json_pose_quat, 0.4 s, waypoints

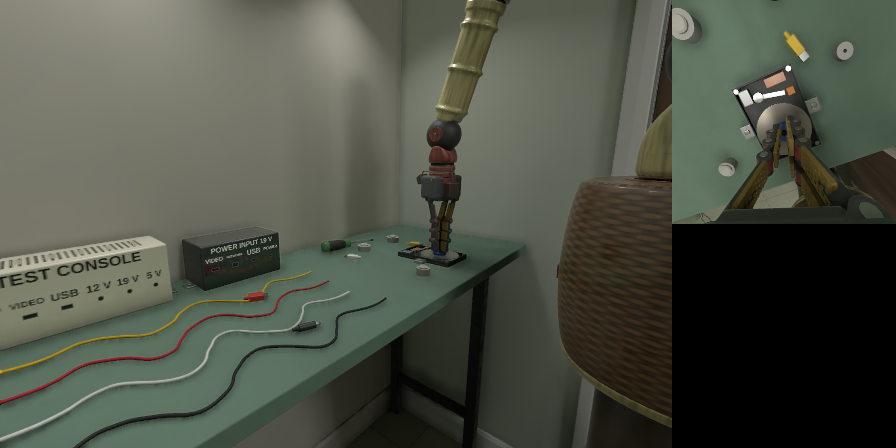R 476 8 860, 1 0 -100, -33 -94 0, 7. Camera 53 771 1083, 72 -67 -19, -69 -73 -2
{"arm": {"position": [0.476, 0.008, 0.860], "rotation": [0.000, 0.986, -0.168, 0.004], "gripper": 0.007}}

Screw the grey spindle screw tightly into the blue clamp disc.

{"arm": {"position": [0.472, 0.003, 0.860], "rotation": [-0.002, 0.839, -0.545, 0.003], "gripper": 0.005}}
